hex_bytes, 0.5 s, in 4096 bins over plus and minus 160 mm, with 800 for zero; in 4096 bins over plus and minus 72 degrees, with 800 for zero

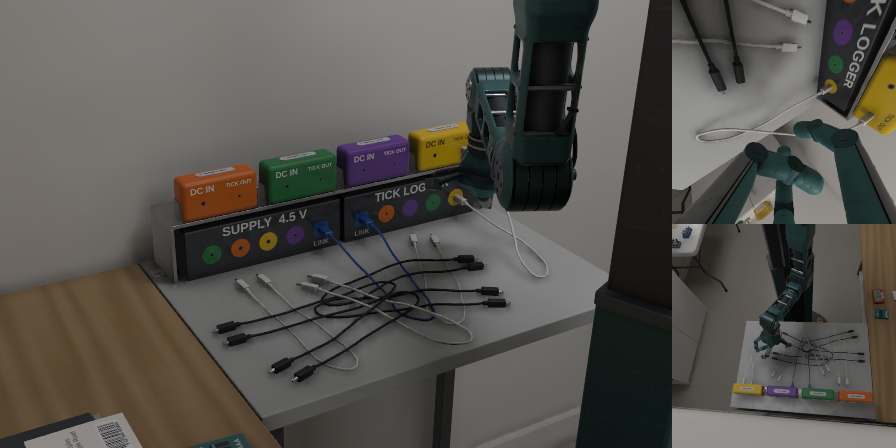R 267 633 1445, 20 77 61, 23 -64 73, 32, tips 0 30 106, 19 11 152, -19 11 152. Base. Camera 1563, 0 43 90, 100 0 0

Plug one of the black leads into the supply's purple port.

8B04E17E08005EAA90C83800800800800800800800800800800800800
